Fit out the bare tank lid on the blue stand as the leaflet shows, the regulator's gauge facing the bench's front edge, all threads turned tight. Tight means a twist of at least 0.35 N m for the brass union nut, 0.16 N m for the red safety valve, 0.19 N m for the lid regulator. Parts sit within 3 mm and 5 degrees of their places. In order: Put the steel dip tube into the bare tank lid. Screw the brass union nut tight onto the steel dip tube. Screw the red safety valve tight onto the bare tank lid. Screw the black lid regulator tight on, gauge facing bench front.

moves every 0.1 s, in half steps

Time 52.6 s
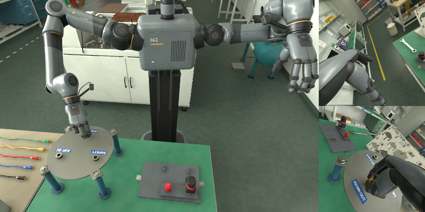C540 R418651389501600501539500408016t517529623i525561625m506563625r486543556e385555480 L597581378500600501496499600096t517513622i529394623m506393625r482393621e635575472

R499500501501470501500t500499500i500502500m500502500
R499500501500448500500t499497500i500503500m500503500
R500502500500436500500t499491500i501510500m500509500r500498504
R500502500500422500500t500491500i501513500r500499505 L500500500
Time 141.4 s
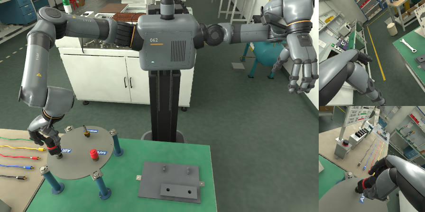C540 R396633361499600501400499504042t517518624i526576625m506576625r487540566e396553437 L597581378500600501496499600096t517513622i529394623m506393625r482393621e635576472

R503500500500396500500
R503500503499398499500
R503498503499428499500
hold
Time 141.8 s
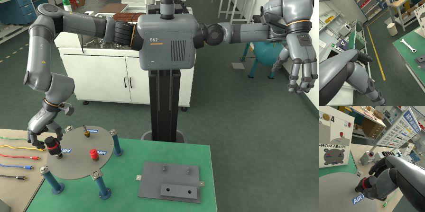C540 R396633362499600500416499445042t517518624i526576625m506576625r487540566e388553453 L597581378500600501496499600096t517513622i529394623m506393625r482393621e635576472

R499502499500496500500
R500502497
Rt500501500i500498500m500498500
Rt500505500i499495500m500495500
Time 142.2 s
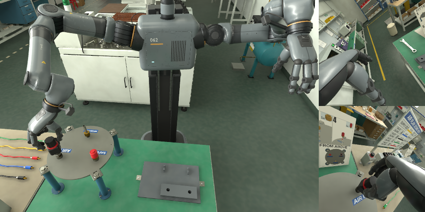C540 R397633361499600501416499445040t517518624i526575625m506575625r487540566e388554454 L597581378500600501496499600096t517513622i529394623m506393625r482393621e635576472

Ri499494500m500495500
Rt500505500i499494500m500495500
Rt500505500i499494500m500495500
Rt500505500i499494500m500495500
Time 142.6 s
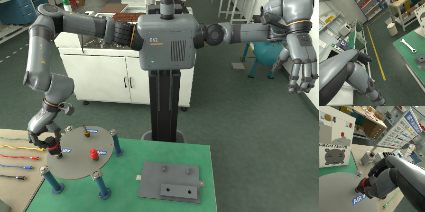C540 R396633361499600501416499445027t517524624i525567625m506569625r487540566e388554454 L597581378500600501496499600096t517513622i529394623m506393625r482393621e635576472

Rt500505500i499494500m500499500
Rt500502499i500498499m500498499
Rt501513496i500494497m500493497r500500499
Rt502521494i499490497m500489496r500500497
hold
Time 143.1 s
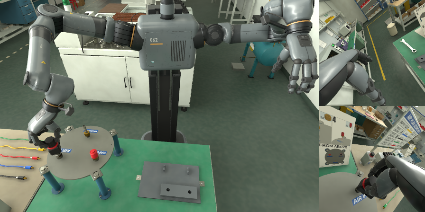C540 R396633361499600501416500445024t517526623i525565624m506568624r487541564e388554454 L597581378500600501496499600096t517513622i529394623m506393625r482393621e635576472

R500500500500532500500r500500497
R497500500500576500500i499490497r500500497
R496500499500602500500t502520494m500489496e545488413
R499500499500608500500t502523493i499488496m500488496r500500497
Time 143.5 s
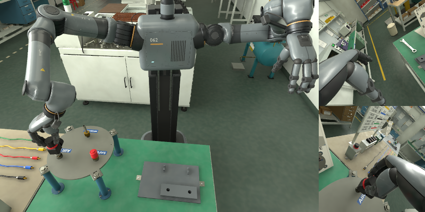C540 R396633361499600500400499501023t516526623i525565625m506568624r487541561e394552442 L597581378500600501496499600096t517513622i529394623m506393625r482393621e635576472

R496500502501608501500t503526491i499487496m500487495
R496500502501606499500t504527490i499486495m500486494r500501497 L496498502
R497500503500606500500
R497500503500606500500m500486495r500501498
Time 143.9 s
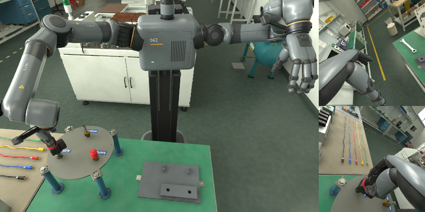C540 R395634361499600501432499573023t516527623i525564624m506568624r487541558e403557427 L596581378500600501496499600096t517513622i529394623m506393625r482393621e635575472

R500500503500606500500i499487496r500501498 L503500503
R500500503500606500500 L503500503
R500500503500606500500
R502500504500606500500
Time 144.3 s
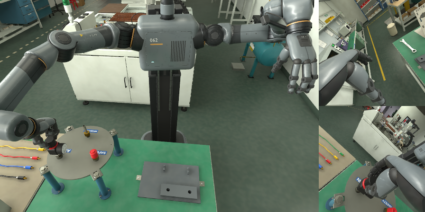C540 R395634362500600502507498600023t517527623i525565624m506568624r486542556e407568419 L597581378500600501496499600096t517513622i529394623m506393625r482393621e635576472

R502500504500606500500
R502500504499606501500e475522515
R503500503499606501500
R503500503499606501500
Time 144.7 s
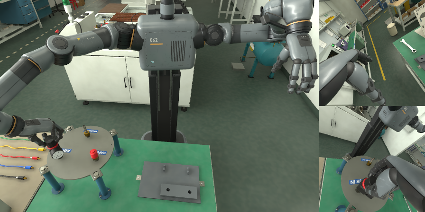C540 R395634363499600502577499564023t517527623i525565624m506568624r486542556e402573423 L597581378500600501496499600096t517513622i529394623m506393625r482393621e635576472

R501500501499606499500
R501500501499608499500
R503500500500608500500
R503500500499606501500
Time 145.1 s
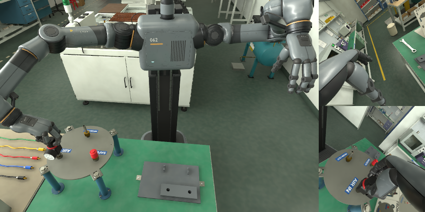C540 R396634363500600503599500488023t517527623i525565624m506568624r486542556e389569441 L597581378500600501496499600096t517513622i529394623m506393625r482393621e635576472

R503500500497608500500
R503500497497608500500
R503500497499602501500
R501500499499594501500
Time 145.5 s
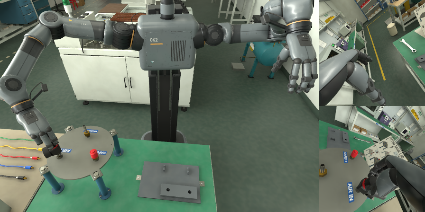C540 R397634363500600502561502421023t517527623i525565624m506568624r486542556e384562461 L597581378500600501496499600096t517513622i529394623m506393625r482393621e635576472

R501498499497576500500 L500500497
R500498497499540499500
R499498499 L499500499
hold
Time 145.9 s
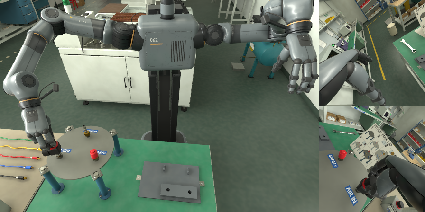C540 R397634363501600501538501408023t517527623i525565624m506568624r486542556e383560467 L597581378500600501496499600096t517513622i529394623m506393625r482393621e635576472

hold
Rt501517495i499492497m500492497
R500500500500498500500t500503500i500499500m500498500
R500500500500496500500t500499500i500501500m500501500
R500500500500490500500t500499500i500502500m500502500
R500502500501458501500t500499500i500502500m500502500
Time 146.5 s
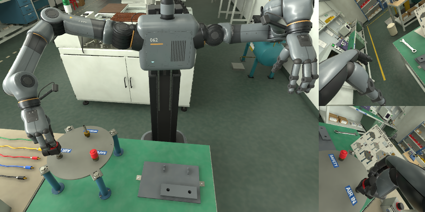C540 R397634363501600501542501409027t517524624i525567625m506569625r486542556e383560467 L597581378500600501496499600096t517513622i529394623m506393625r482393621e635576472

R499500501501426501500t500498500i500502500m500503500
R497502500500408500500t500493500i501508500m500507500r500499503e509516435
R497502500499400499500t500493500i501510500m500506500r500498506
R499498499500394500500i501507500m500503500r500498508
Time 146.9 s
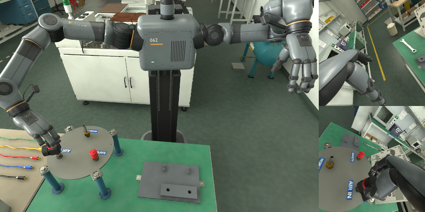C540 R397634363500600501588500453039t517519624i526574625m506576625r487541559e385564454 L596581378500600501496499600096t517513622i529394623m506393625r482393621e635576472

R499500501501392501500t500498500i500502500
R500500500501392501500r500500504
R499500499501392501500 L501500501
R499500499501392501500r500500502
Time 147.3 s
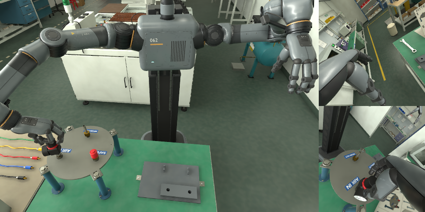C540 R396634363500600500594500533042t517517624i526576625m506576625r487540565e394572433 L597581378500600501496499600096t517513622i529394623m506393625r482393621e635576472

R499500499501392501500
R499500499503392503500
R500498500502394504500e544480459
R500498500502392504500
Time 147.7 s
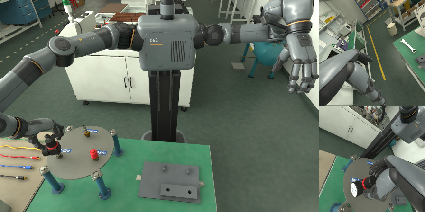C540 R395634362501600501541499591042t517517624i526576625m506576625r487540567e405572420 L597581378500600501496499600096t517513622i529394623m506393625r482393621e635576472

R499498499500392503500
R499500499500392503500
R499500499500392503500
R500500497500392503500e486446530
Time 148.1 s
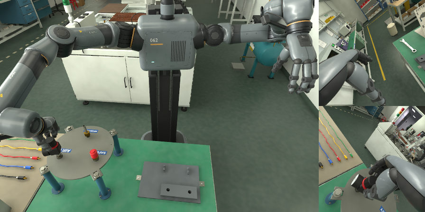C540 R395634362500600501461499592042t517517624i526576625m506576625r487540567e405563422 L597581378500600501496499600096t517513622i529394623m506393625r482393621e635576472

R500498497500392503500
R501498499500394500500
R503500500500394500500
R503500500500394500500
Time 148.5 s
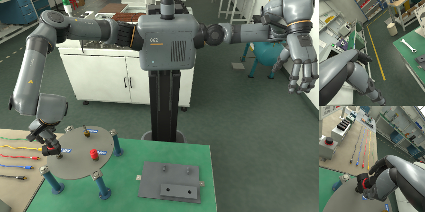C540 R395634361499600501406499534042t517517624i526576625m506576625r487540567e399554432 L597581378500600501496499600096t517513622i529394623m506393625r482393621e635576472

R503498500500394500500
R504498501499392499500e455494587
R503500503499394499500
R502500504499422499500
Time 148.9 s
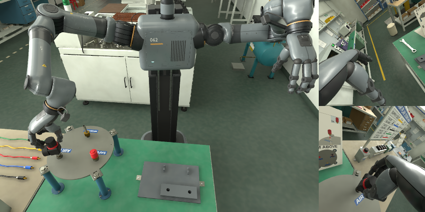C540 R396634361499600501411500455042t517517624i526576625m506576625r487540567e389553451 L597581378500600501496499600096t517513622i529394623m506393625r482393621e635576472

R499500501500466500500
hold
hold
R501500499
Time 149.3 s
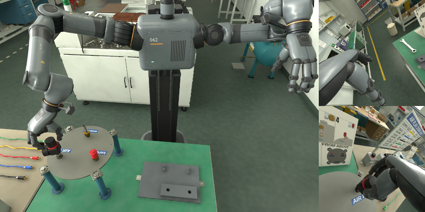C540 R396634361499600501419500442042t517517624i526576625m506576625r487540567e388554455 L597581378500600501496499600096t517513622i529394623m506393625r482393621e635576472

hold
hold
R497500503
hold
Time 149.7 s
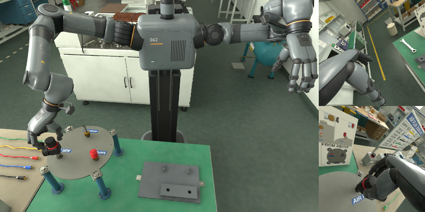C540 R396634362499600501419500442042t517517624i526576625m506576625r487540567e388554455 L597581378500600501496499600096t517513622i529394623m506393625r482393621e635576472

hold
hold
hold
Rt500504500i500496500m500496500
Rt500505500i500495500m500495500
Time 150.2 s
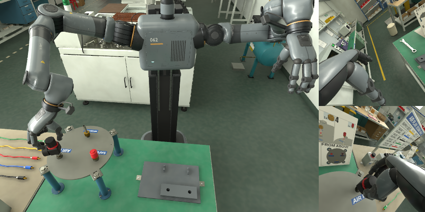C540 R396634362499600501418500442041t517518624i526575625m506575625r487540567e388554455 L597581378500600501496499600096t517513622i529394623m506393625r482393621e635576472

Rt500505500i500495500m500495500
Rt500504500i499495500m500495500
Rt500504500i500495500m500495500
Rt500504500i499495500m500495500
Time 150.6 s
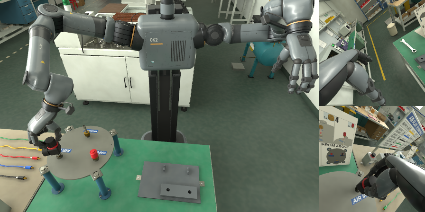C540 R396634362499600501418500442029t517523624i525569625m506569625r487540567e388554455 L597581378500600501496499600096t517513622i529394623m506393625r482393621e635576472

Rt500504500i499494500m500499500
Rt500501500i500499500m500498499
Rt501512497i500495498m500493497r500500499
Rt501520494i499491497m500489496r500500497
R500500500499510499500t501520494i499490497
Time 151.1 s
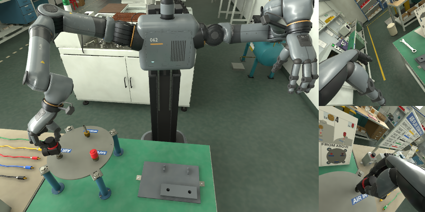C540 R396634362499600501418500443024t517526623i525566624m506567625r487540565e388554455 L597581378500600501496499600096t517513622i529394623m506393625r482393621e635576472

R500500500500548500500t502520494i499490497m500489496r500500497
R499500499500584500500r500500497
R499500499500600500500t503521494i499489497m500488496r500500497e544490415
R497498500501604501500t503524493i499488497m500487496r500500497
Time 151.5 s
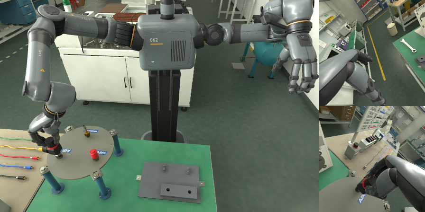C540 R396634361500600500400500502024t516526623i525566624m506567625r487540561e394552442 L597581378500600501496499600096t517513622i529394623m506393625r482393621e635576472

R497498500501604501500t503526491i499487496m500486495r500500497
R497500500500602500500t504528490i499486495m500485494
R496500502500602500500r500501498
R497498503500602500500i499487496
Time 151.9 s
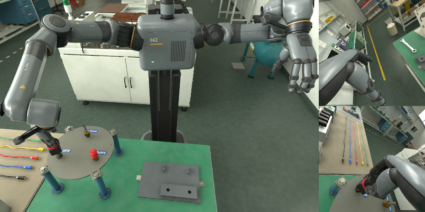C540 R395634362499600501431499572023t516526623i525565624m506566625r487541558e402557427 L597581378500600501496499600096t517513622i529394623m506393625r482393621e635576472

R497498503500602500500
R497500503500602500500r500501499
R497500503500604500500
R497498503500604500500
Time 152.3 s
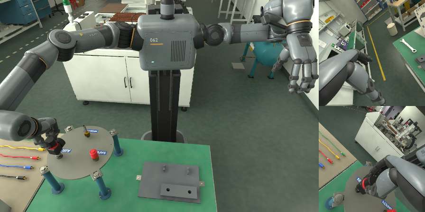C540 R395634362499600502503498600023t517526623i525565625m506567625r487542557e407567420 L597581378500600501496499600096t517513622i529394623m506393625r482393621e635576472

R499500504500602500500
R499500504499602501500e479526514
R499500504499602501500
R499500504499604499500
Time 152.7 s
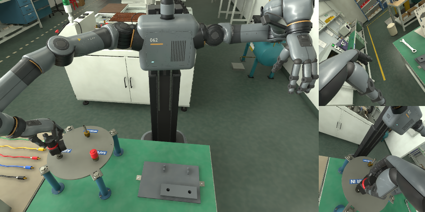C540 R396634363499600502572499569023t517526623i525565625m506567625r487542557e403574422 L597581378500600501496499600096t517513622i529394623m506393625r482393621e635576472

R499500504499604499500
R500500503499604501500e439474583
R500498503499604501500
R500498503497604500500
